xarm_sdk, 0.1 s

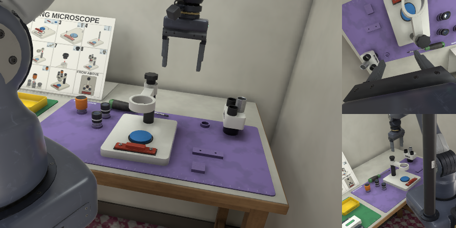R 577 24 983, 0 0 -100, -41 91 0, 82. Base. Camera -58 -331 1177, 78 46 -43, 54 -84 9
arm.set_servo_cartesian([576.6, 23.7, 983.1, 180.0, -0.2, -155.9])
arm.set_gripper_position(634)
base.move(0.0, 0.0, 0.0)

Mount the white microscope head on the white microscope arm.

arm.set_servo_cartesian([613.4, -27.7, 966.3, 180.1, -0.1, -155.9])
arm.set_gripper_position(633)
